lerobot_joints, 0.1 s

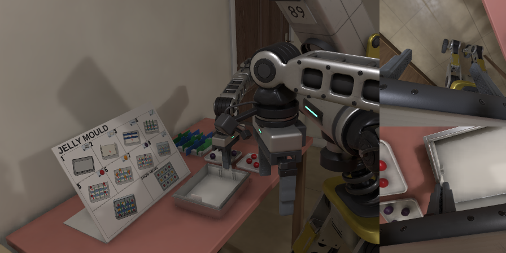R joints 81 77 -95 138 -102 81 -82, 288 -263 63, 1 1 -100, 59 81 1, 2. L joints -5 119 35 124 -50 95 -134, 289 281 315, 0 0 -100, 0 -100 0, 110. Torso joints 403. Base. Camera 441 780 647, -3 -92 -38, -99 7 -8
{"right_j1.pos": 80.7, "right_j2.pos": 76.6, "right_j3.pos": -95.4, "right_j4.pos": 137.9, "right_j5.pos": -102.4, "right_j6.pos": 81.4, "right_j7.pos": -81.6, "right_grip.pos": 2, "left_j1.pos": -4.7, "left_j2.pos": 119.3, "left_j3.pos": 34.8, "left_j4.pos": 123.6, "left_j5.pos": -49.7, "left_j6.pos": 95.0, "left_j7.pos": -134.2, "left_grip.pos": 100, "t1.pos": 403.3, "forward.pos": 0.0, "left.pos": 0.0, "turn_left.pos": 0.0}

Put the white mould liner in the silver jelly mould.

{"right_j1.pos": 80.7, "right_j2.pos": 76.8, "right_j3.pos": -95.4, "right_j4.pos": 138.1, "right_j5.pos": -102.5, "right_j6.pos": 81.4, "right_j7.pos": -81.6, "right_grip.pos": 14, "left_j1.pos": -4.6, "left_j2.pos": 119.3, "left_j3.pos": 34.8, "left_j4.pos": 123.6, "left_j5.pos": -49.7, "left_j6.pos": 95.0, "left_j7.pos": -134.2, "left_grip.pos": 100, "t1.pos": 403.3, "forward.pos": 0.1, "left.pos": -0.1, "turn_left.pos": 0.0}
